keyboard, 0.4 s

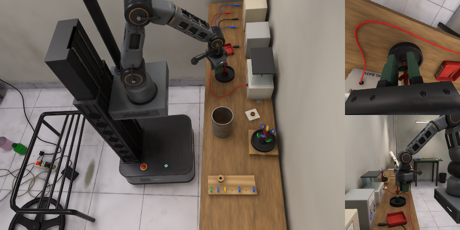R 62 951 820, 2 100 0, -42 1 91, 20. Base. Camera 1028, -13 84 52, 99 15 0

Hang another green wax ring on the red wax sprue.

> d1 f6 s1 x1
